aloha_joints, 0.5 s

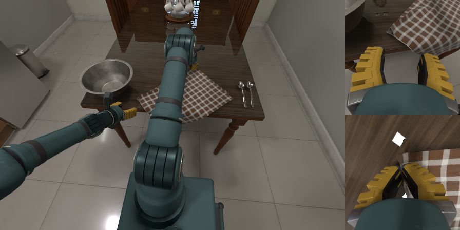R joints 96 49 -1 52 -11 47 -132, -45 -874 782, -20 -19 -96, -69 72 0, 0. L joints -39 74 28 91 -106 -11 -134, 259 -454 861, -28 -80 -53, -94 33 0, 53. Torso joints 21. Head -85 56. Camera 16 -71 1406, 5 -56 -83, -100 -9 0
[-0.683, 1.296, 0.483, 1.593, -1.859, -0.195, -2.336, 0.61, 1.667, 0.857, -0.014, 0.911, -0.191, 0.819, -2.306, 0.00, 0.021, -1.485, 0.978]

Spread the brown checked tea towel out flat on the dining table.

[-0.683, 1.296, 0.483, 1.592, -1.859, -0.196, -2.335, 0.60, 1.667, 0.861, -0.014, 0.903, -0.190, 0.823, -2.306, 0.17, 0.021, -1.482, 0.976]
